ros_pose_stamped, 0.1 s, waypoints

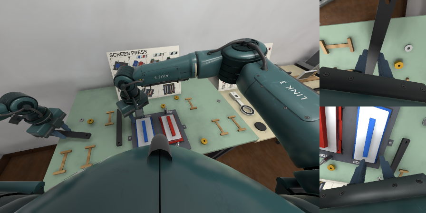R 378 102 121, 0 0 -100, -64 77 0, 34. L 329 440 64, 0 0 -100, 100 -9 0, 25. Base. Head 0 50. Camera 106 0 523, 64 0 -77, 0 -100 0
right_pose: {position: {x: 0.3781, y: 0.1016, z: 0.1209}, orientation: {x: 0.341, y: -0.940, z: -0.001, w: 0.002}}
right_gripper: {position: 0.0337}
left_pose: {position: {x: 0.3291, y: 0.4398, z: 0.0637}, orientation: {x: 0.740, y: 0.673, z: -0.003, w: 0.001}}
left_gripper: {position: 0.0253}
base: {forward: 0.0000, left: 0.0000, turn_left: 0.000}
head: {pan: 0.000, tilt: 0.874}

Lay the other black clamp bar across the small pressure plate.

right_pose: {position: {x: 0.3788, y: 0.1020, z: 0.1204}, orientation: {x: 0.341, y: -0.940, z: -0.001, w: 0.001}}
left_pose: {position: {x: 0.3290, y: 0.4401, z: 0.0638}, orientation: {x: 0.740, y: 0.673, z: -0.003, w: 0.000}}
left_gripper: {position: 0.0197}
base: {forward: 0.0052, left: -0.0083, turn_left: 0.180}
head: {pan: -0.017, tilt: 0.863}
